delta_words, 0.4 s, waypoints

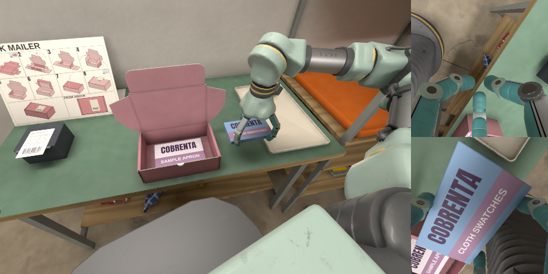R 140 413 390, 0 100 1, 21 1 -98, 105, tips 0 -67 147, 49 29 147, -49 29 147. L -402 340 100, -10 98 18, -95 -15 28, 14, tips 0 15 146, 13 -8 146, -13 -8 147. Base. Head -28 48. Camera 531, 0 74 67, 100 0 0

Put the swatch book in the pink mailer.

R left 160 down 1 near 27 tipaway 0 close 15t500510501i499494500m502494500 L left 1 down 1 open 1t500500500i500500500m500500500 B500500500 E500500
